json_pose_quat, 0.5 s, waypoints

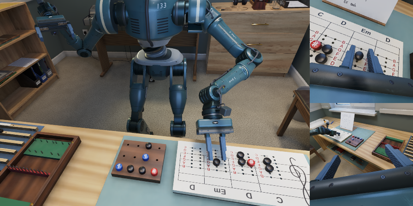R 294 -360 1099, 75 59 -31, 64 -76 10, 110. L 622 294 824, 80 12 -58, 15 -99 0, 30. Base. Camera 1001 184 1349, -76 -16 -63, -16 99 -6
{"right": {"position": [0.294, -0.360, 1.099], "rotation": [0.166, -0.749, -0.304, -0.565], "gripper": 0.110}, "left": {"position": [0.622, 0.294, 0.824], "rotation": [0.035, -0.887, -0.066, -0.456], "gripper": 0.030}, "base": [0.000, 0.000, 0.000]}

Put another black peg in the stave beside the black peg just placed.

{"left": {"position": [0.642, 0.217, 0.850], "rotation": [0.027, -0.888, -0.053, -0.457]}}
